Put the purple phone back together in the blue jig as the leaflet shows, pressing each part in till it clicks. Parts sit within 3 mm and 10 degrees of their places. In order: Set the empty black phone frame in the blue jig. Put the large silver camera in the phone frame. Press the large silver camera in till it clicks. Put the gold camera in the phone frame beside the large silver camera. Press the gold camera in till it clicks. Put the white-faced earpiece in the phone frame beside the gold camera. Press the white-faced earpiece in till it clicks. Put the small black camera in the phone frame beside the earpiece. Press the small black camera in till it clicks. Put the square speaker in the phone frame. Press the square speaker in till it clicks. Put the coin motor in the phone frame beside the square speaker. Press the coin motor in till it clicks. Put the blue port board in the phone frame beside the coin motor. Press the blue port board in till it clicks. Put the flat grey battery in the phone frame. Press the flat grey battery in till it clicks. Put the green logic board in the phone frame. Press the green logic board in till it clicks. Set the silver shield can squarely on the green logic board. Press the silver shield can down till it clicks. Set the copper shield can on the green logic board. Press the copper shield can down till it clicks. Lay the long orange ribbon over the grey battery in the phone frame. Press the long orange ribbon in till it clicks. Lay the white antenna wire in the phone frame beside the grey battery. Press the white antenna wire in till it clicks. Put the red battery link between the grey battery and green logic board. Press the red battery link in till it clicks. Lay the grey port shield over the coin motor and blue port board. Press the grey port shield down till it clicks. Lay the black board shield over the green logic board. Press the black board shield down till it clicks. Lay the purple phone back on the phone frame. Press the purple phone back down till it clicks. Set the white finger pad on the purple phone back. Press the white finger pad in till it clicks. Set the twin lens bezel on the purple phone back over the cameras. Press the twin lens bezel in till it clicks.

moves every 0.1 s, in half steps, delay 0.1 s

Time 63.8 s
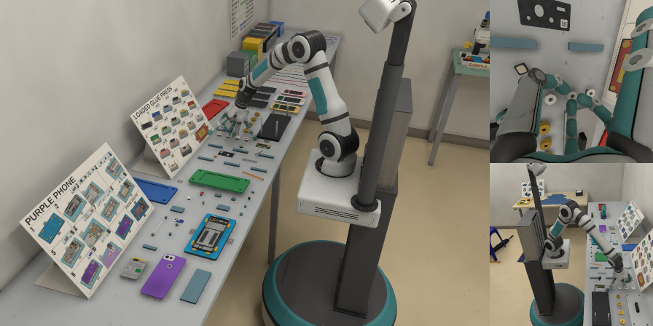C535 R487753662465594498466489593018t500483633i613463629m510514633r490514633l383461625e559629604

R482498440l496499493
R479498446500498500500l496499494
R482498457l497499494
R486498468l500500499
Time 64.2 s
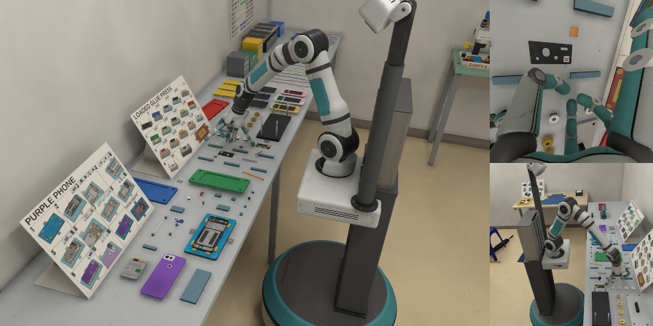C535 R483753649465594498465489593018t500483633i613463629m510514633r490514633l382461623e560627597

R494498483l502501503
Rl503501504
hold
Rl502501502
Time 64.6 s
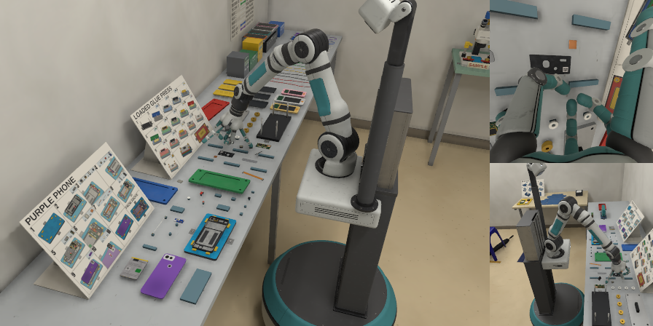C535 R482752646465594498465489593018t500483633i613463629m510514633r490514633l384462625e560626596

Rl502501502
R500500500
R500494500l501501501
R500484500l502501501
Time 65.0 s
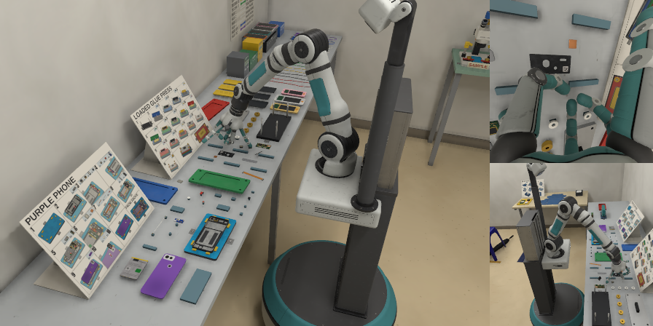C535 R482752646465594498465489593018t500483633i613463629m510514633r490514633l386463628e560626596

R503474500500500497500l502501501
R508466500499502486500l498499498
R516470501500502473500
R526480502501504460500l496499497
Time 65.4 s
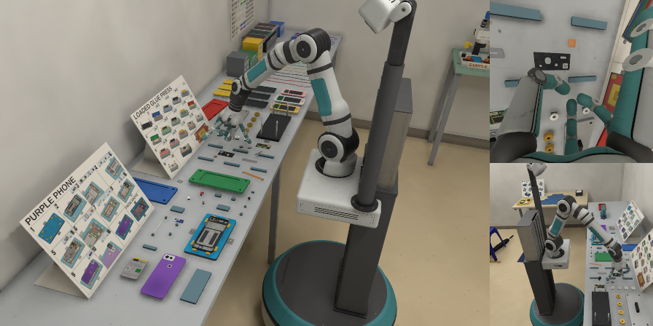C535 R483747646472596498465492593018t500483633i613463629m510514633r490514633l391465633e561625594

R541490505502508459500l497499497
R561494507503512467500
R582498507500514479500
R598502511500516492500
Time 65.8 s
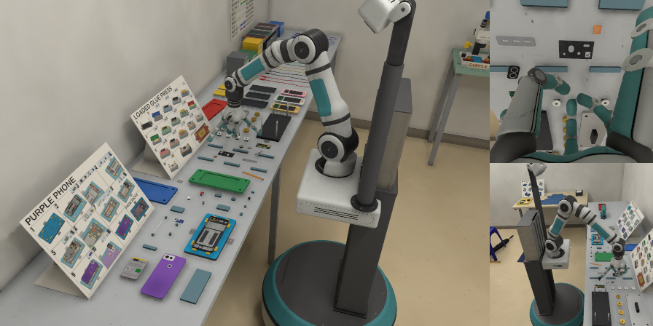C535 R494745647498600500470499595018t500483633i613463629m510514633r490514633l387464629e559625593

R594518510499516499500
R573536507500512500500
R547546505501508499500
R526544502
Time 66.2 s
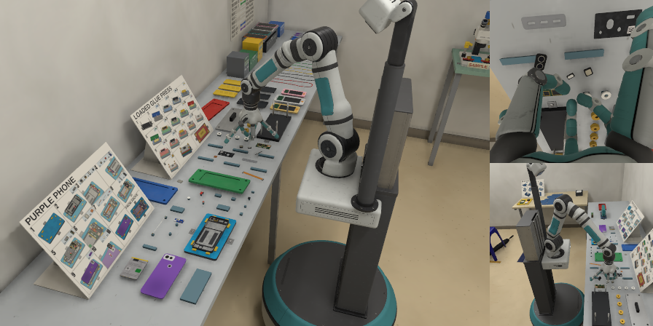C535 R512751650500600500480500598018t500483633i613463629m510514633r490514633l387464629e566623592

R511532499500502500500
hold
hold
hold
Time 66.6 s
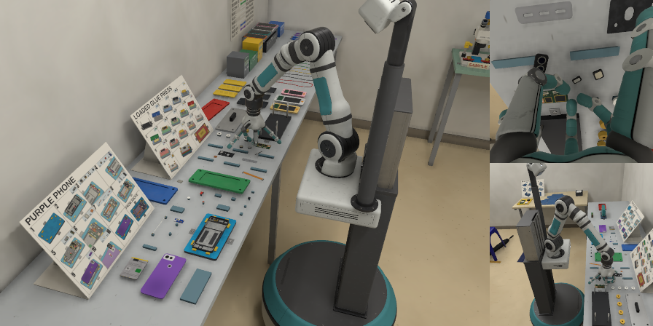C535 R514756650500600500482500598018t500483633i613463629m510514633r490514633l387464629e564624595

R488510495500504500500
R480524490500508500500
R484528491
R493524496
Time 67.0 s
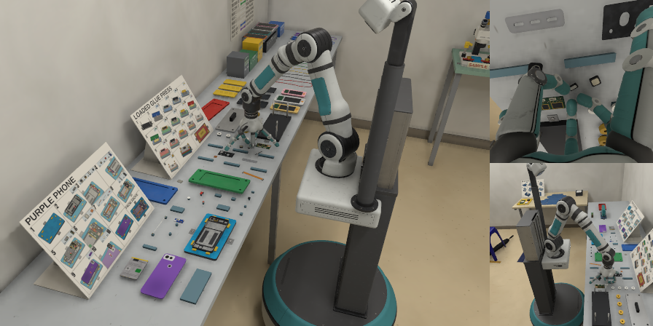C535 R511760648500600500485500599018t500483633i613463629m510514633r490514633l387464629e562625596

R499512499
R500504500
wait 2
Rt500502500m499499500r501498500
Rt500505500m497496500r503496500
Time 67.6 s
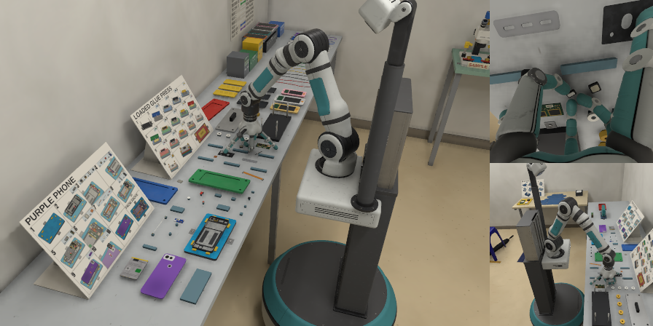C535 R510762648500600500485500599018t500483633i613463629m510513632r490514633l387464629e560626598

hold
Rt500505500m497496500r503496500
Rt500505500m497496500r503496500
Rt500501500m499500500r500499500
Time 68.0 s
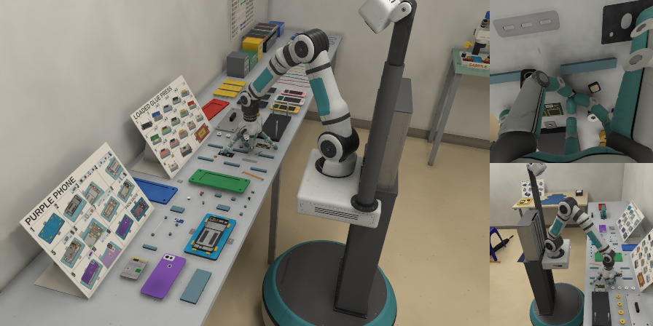C535 R510762648500600500485500599009t500488633i613463629m507510633r493510633l387464629e560626598

Rt500501498i498501502m499498498r501498498l502501502
Ri495501504l505502505
Ri494502505l506502505
R501500499500502500500i494502505l506501505
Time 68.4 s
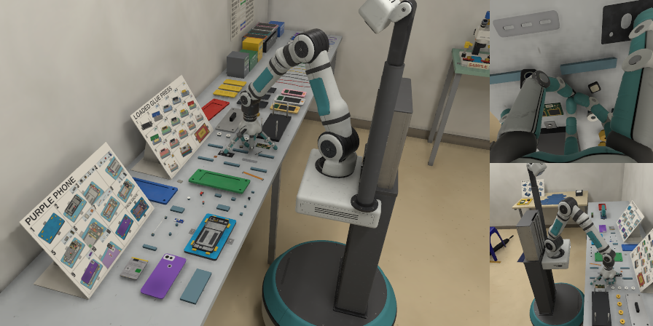C535 R510762648500600500485500599008t500488632i610464631m507510633r493510633l389464631e560626598

Ri494502505l503501503
Rm498499499l504501503
hold
R503498500i494502504l501500501
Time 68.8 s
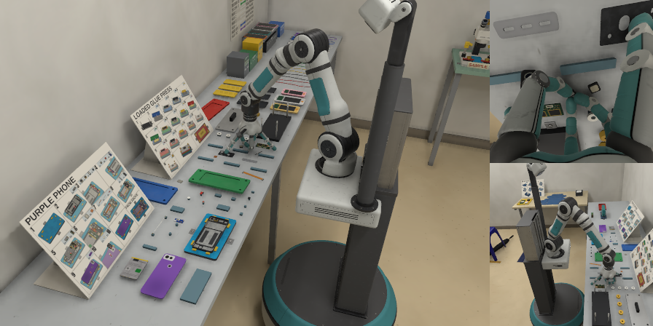C535 R510762648500600500486500599008t500488632i608465633m507510633r493510633l393466635e560626598

R503492500
R500484497
R496468483
R494454462500504500500
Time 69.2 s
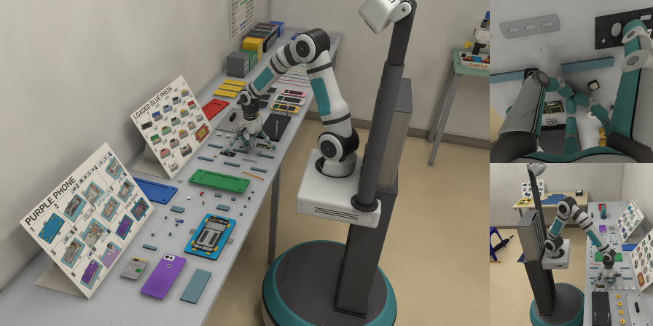C535 R510760647500600500486500599008t500488632i603467637m507510633r492510633l394466635e561626597

R487448431500508500500
R480450403500510500500
R476460386500512500500
R475472379500514500500t500501500i499500501m499498498r502499498
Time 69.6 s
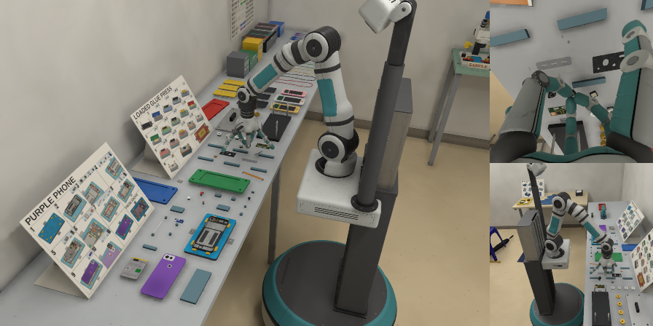C535 R507749631500600501492499600008t500488632i602467637m507510633r492510633l394466635e567621586

R473484375499514501500
R474490374497514500500
R473494375497514500500
R473496375499514501500
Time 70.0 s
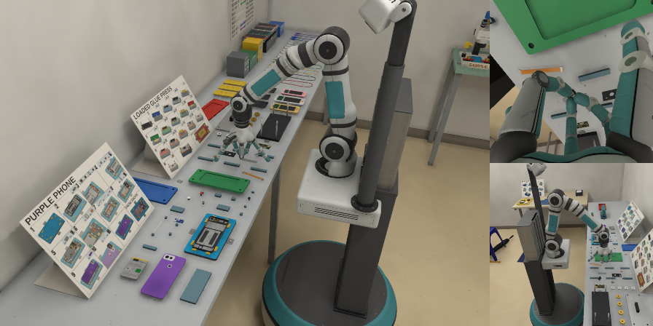C535 R501746603500600501503499600008t500488632i602467638m508510633r493510632l394466635e573618575

R474500374499514501500
R474500374497514500500
R471500374497514500500
R471500374497514500500
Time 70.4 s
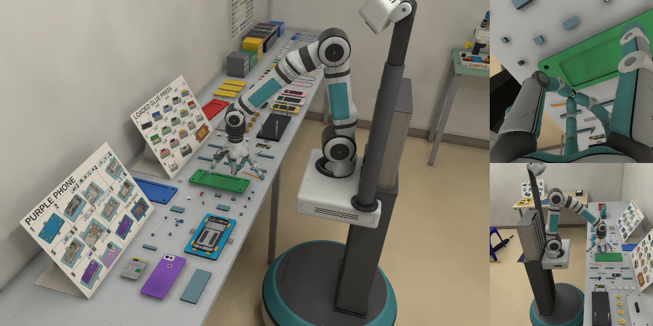C535 R495746576500600501513499599008t500488633i602467638m508510633r493510632l394466635e574618570

R471502374497514500500
R473502375497514500500
R473506375497514500500
R472510377499514501500
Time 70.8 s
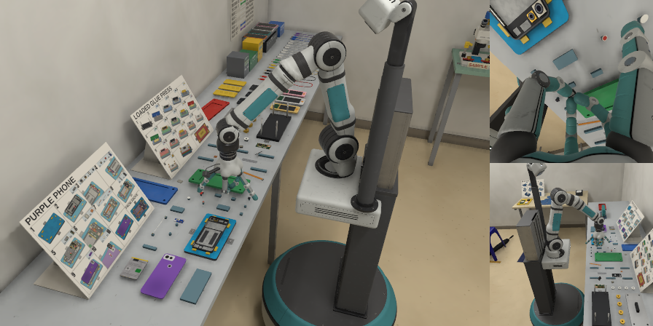C535 R490746548501600501524499597008t500488633i601467638m508510633r493510632l394466635e568619565

R474516389499512501500
R480520409497510500500
R486526438497506500500
R491526465499504501500
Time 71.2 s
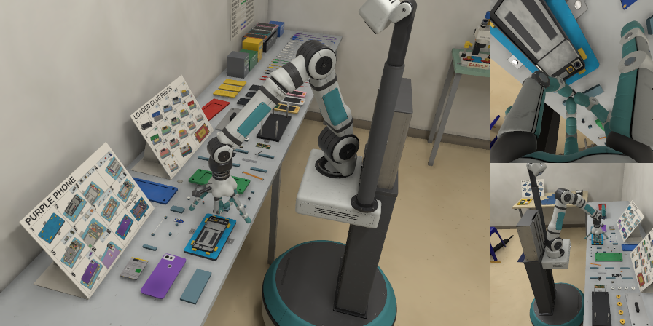C535 R485750526501600501532499595008t500488633i601467638m508510633r493510632l394466635e558623556

R498516485
hold
hold
hold
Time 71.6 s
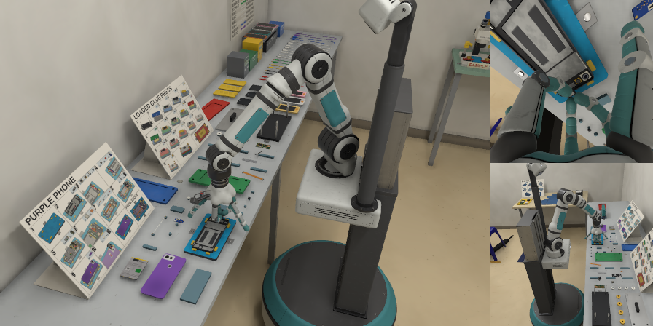C535 R484754523500600501533499594008t500488633i601467638m508510633r493510632l394466635e555625553

hold
hold
R500500503
R502500504
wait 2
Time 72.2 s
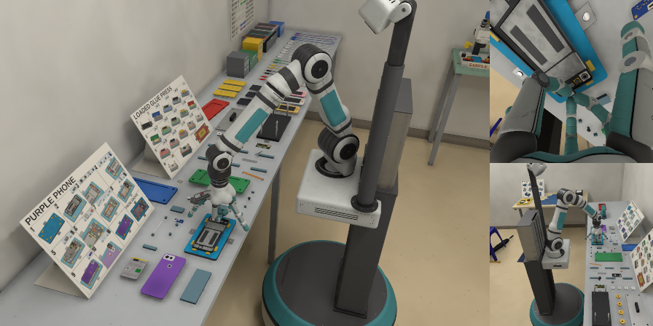C535 R484754523500600501533499594008t500488633i601467638m508510633r493510632l394466635e555625554

hold
R501506501
R503514500
R503518500
R503514500m497499498r502499499
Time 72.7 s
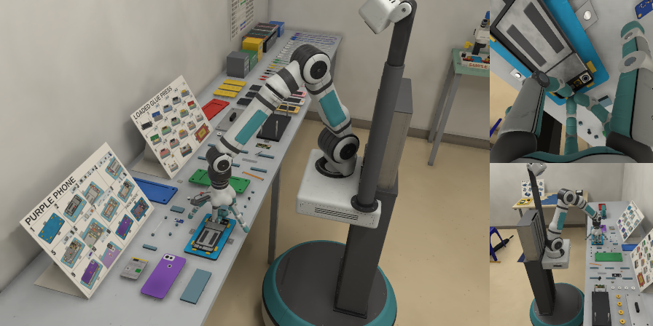C535 R484756523500600501533499594008t500488633i601467638m508510633r493510632l394466635e554625553

hold
R501500501499500501500
R501498501t500502499m499499499r501498499
hold
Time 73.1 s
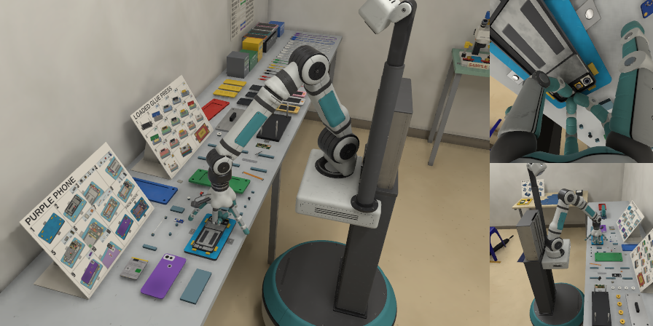C535 R484758523500600500533500594008t500488632i601467638m507510632r493510632l394466635e553626553

Rt500501499r501499499
Rm500499500r501500500
Rt500499500m501500500r500501500
Rm501501500
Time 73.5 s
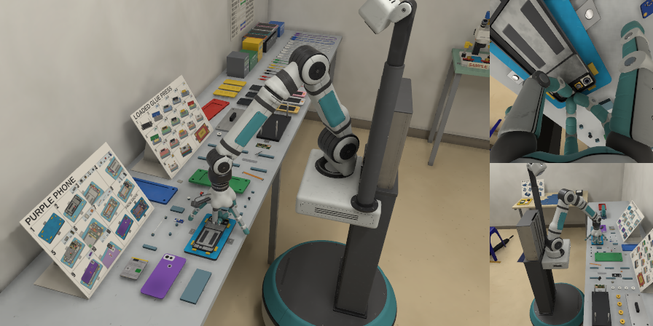C535 R484758523500600500533500594008t500488632i601467638m507510632r493510633l394466635e553626553

Rt500498500r499502500
Rt500497500i504499497m501503500r499502500l498499498
Ri508498494r499502500l496498496
Rt500498500i509497493
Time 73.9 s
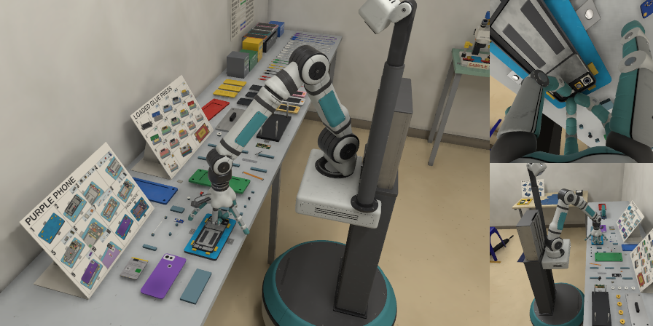C535 R484758523500600500533500594012t500486632i603466637m508511632r492511632l393466635e553626553

Ri507498494r499501500
Ri505498496
hold
hold
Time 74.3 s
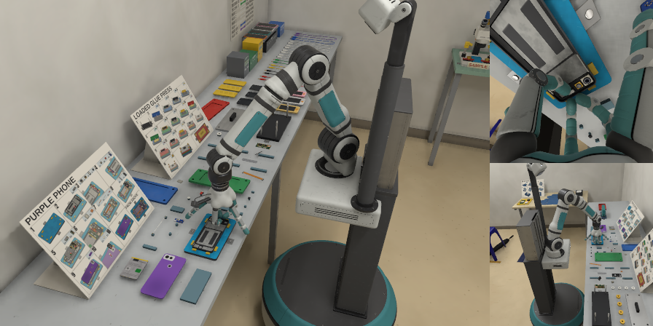C535 R484758523500600500533500594015t500485632i612464630m509512632r491512632l393465634e553626553

R501494501
R503476503500494500500
R502460504500484500500
R500466508500468500500
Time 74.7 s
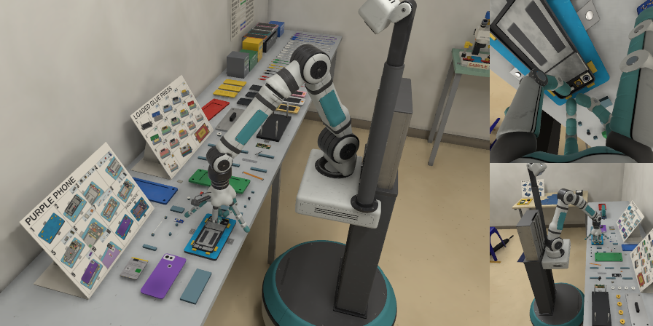C535 R484754523500600500530500596015t500485632i613463629m509512632r491512633l393465634e554625553

R499480510500454500500
R499498513503446500500
R501512511506448500500
R500528508508464500500
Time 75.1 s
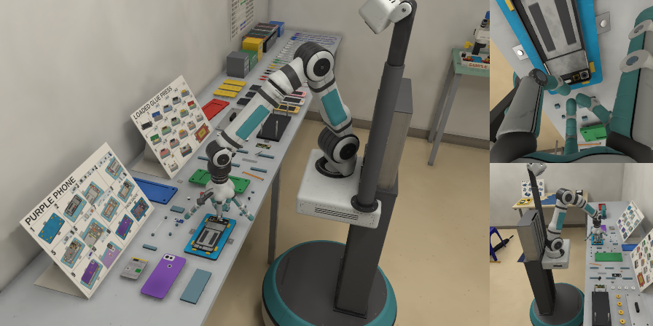C535 R484752525500600502495498600015t500485632i613463629m509512632r491512633l393465634e557624555

R502536504507480501500
R501534501504490501500
R501528501
R501522501
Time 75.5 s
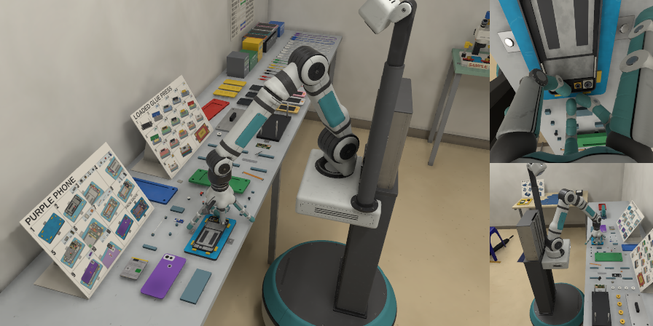C535 R484759526499600506481494598014t500486630i613463629m509512632r491512633l393465634e552626552

R502524504t500498504
R502522507t500496506m501500500
R502516507t500495508
R500494508t500494509m502499501
